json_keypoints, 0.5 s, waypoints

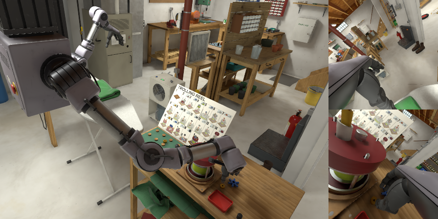R 522 -587 63, 0 1 -100, 94 35 0, 30, tips 15 24 124, 22 69 125, 5 69 126, -11 40 66, -27 38 60. L 592 425 416, 0 0 -100, -100 0 0, 96, tips 15 12 123, 26 -105 124, 5 -106 125, -16 -106 122, -40 -102 103. Base. Camera -188 -869 805, 61 61 -51, 73 -68 7
{"right": {"points": [522.5, -588.8, 182.9, 499.0, -595.7, 62.8, 545.8, -578.3, 63.0], "thumb": [15.2, 24.1, 124.2], "index": [22.4, 68.9, 125.2], "middle": [5.0, 69.3, 125.6], "ring": [-11.3, 40.0, 65.9], "little": [-27.1, 37.8, 59.7]}, "left": {"points": [592.5, 424.6, 535.6, 534.5, 424.7, 415.6, 650.5, 424.7, 415.6], "thumb": [15.0, 12.0, 123.1], "index": [25.9, -105.4, 124.4], "middle": [5.0, -106.2, 125.3], "ring": [-16.1, -106.4, 121.7], "little": [-39.7, -102.0, 103.2]}, "base": [0.0, 0.0, 0.000]}

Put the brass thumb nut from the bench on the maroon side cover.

{"right": {"points": [522.7, -588.4, 128.1, 499.2, -597.6, 8.2, 546.0, -580.1, 8.0], "thumb": [15.3, 24.0, 124.1], "index": [22.8, 68.4, 125.3], "middle": [5.0, 69.1, 125.5], "ring": [-11.5, 40.2, 65.4], "little": [-27.2, 37.9, 59.1]}, "left": {"points": [592.7, 424.5, 535.3, 534.7, 424.5, 415.3, 650.7, 424.5, 415.3], "thumb": [15.0, 11.9, 123.1]}, "base": [0.1, -0.1, 0.000]}
